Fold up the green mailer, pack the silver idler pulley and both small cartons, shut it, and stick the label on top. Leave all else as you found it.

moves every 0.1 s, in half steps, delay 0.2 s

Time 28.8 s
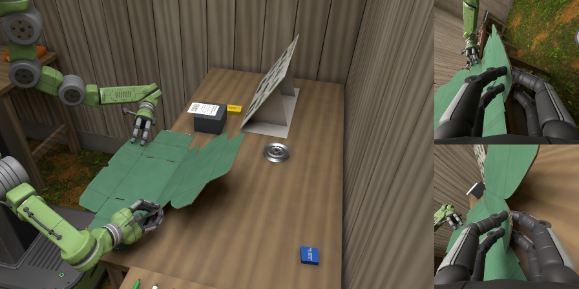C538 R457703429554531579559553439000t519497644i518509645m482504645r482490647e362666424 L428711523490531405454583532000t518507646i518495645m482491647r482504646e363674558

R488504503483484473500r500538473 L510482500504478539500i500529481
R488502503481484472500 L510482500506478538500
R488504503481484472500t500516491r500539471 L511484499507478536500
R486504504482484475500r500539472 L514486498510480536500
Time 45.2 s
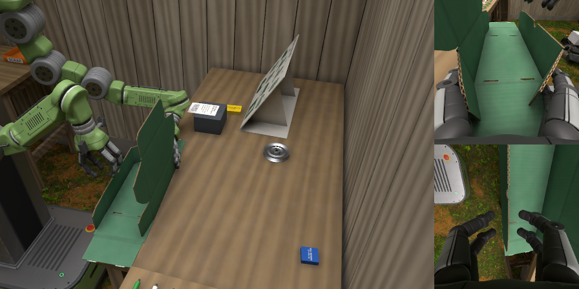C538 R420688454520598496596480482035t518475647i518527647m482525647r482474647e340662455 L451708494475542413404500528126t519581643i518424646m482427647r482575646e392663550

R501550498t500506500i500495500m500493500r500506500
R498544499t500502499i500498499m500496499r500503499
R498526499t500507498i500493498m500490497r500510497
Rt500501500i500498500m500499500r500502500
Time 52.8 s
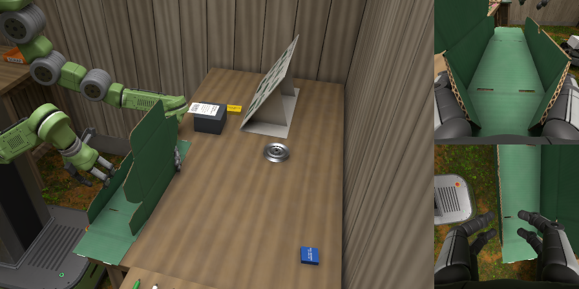C538 R417684440524592529594486468039t518472646i518527646m482527646r482473647e337659447 L449709490475537411404500528126t519582640i518416639m482417640r482583640e391664549

R494498434539496493500 Li500503501
R497504436539496493500t500498500i500503500m500503500r500497500
R500514439541496494500 Lr500482507
R507530444541496494500m500502500r500498500
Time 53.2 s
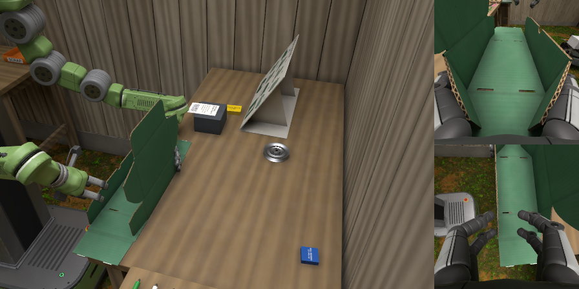C538 R417684427527579555594491468040t518472646i518528646m482528646r482472647e341655438 L449709490475537411404500527126t519583640i518416639m482417640r482583640e391664549

R516548448539496493500
R521560455538496494500e542518431 Lr500481507
R522564456538498494500e549520426 Le503494500
R521562458538498494500e550514425 Lr500482506e506488499
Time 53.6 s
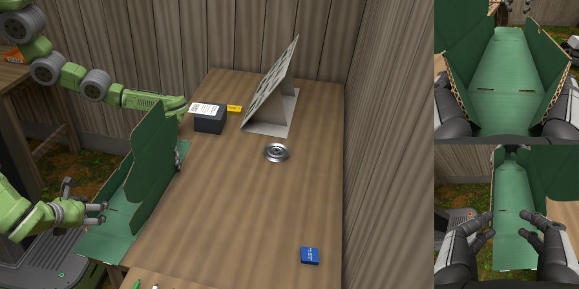C538 R420692417527559576595496469044t518470646i518530646m482530646r482470647e349655425 L449709490475538411404500527126t519583640i518416639m482417640r482583640e391665549

R520556462532498495500 Lr500482507
R518552468529498495500
R512530482517500498500
R502512494506500499500 Lr500481507
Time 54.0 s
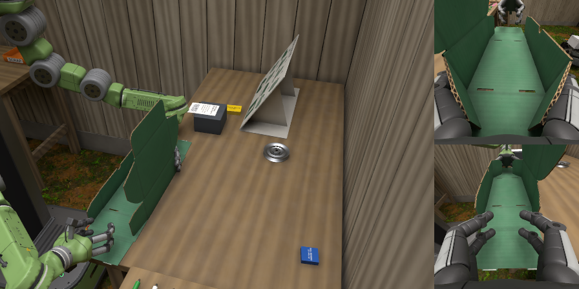C538 R424703409527537589596500471044t518470646i518530646m482530646r482470647e359655409 L449709490475538411404500528126t519583640i518416639m482417640r482583640e391664549

R498502503
Lm500519507
hold
Lm500518507
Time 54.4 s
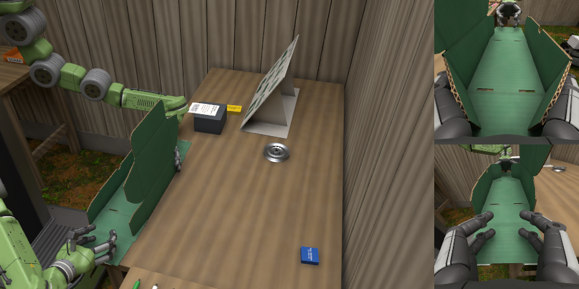C538 R424705408528534590596500471044t518470646i518530646m482530646r482470647e360655406 L449709489474538411404500528126t519583640i518416639m482417640r482583640e391663549

R499498504 Lm500519507
hold
R499500504
hold
hold
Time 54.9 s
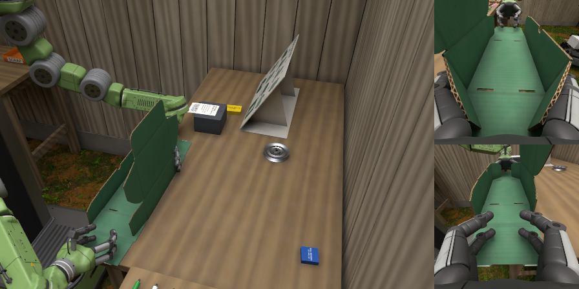C538 R424705408527534590596500471044t518470646i518530646m482530646r482470647e360655407 L449709489474538411404500528126t519583640i518416639m482417640r482583640e391663549

hold
Rt500497501i500503501m500503501r500497501
Rt500480502i500519502m500520502r500480502
Rt500455497i500546497m500546497r500454497
Rt500440485i500558488m500562485r500442487
